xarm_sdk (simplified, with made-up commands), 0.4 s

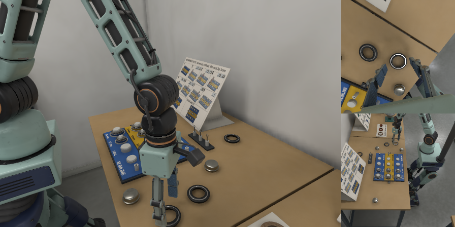R 322 -254 35, 0 0 -100, -71 -70 0, 77. Base. Camera 188 -591 435, 39 83 -40, 89 -45 -6
arm.set_servo_cartesian([321.8, -253.6, 34.6, 180.0, -0.1, -45.4])
arm.set_gripper_position(474)
base.move(0.0, 0.0, 0.0)

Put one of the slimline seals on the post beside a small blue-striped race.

arm.set_servo_cartesian([321.2, -254.1, 28.2, 179.9, -0.2, -45.4])
base.move(0.1, 0.0, 0.0)
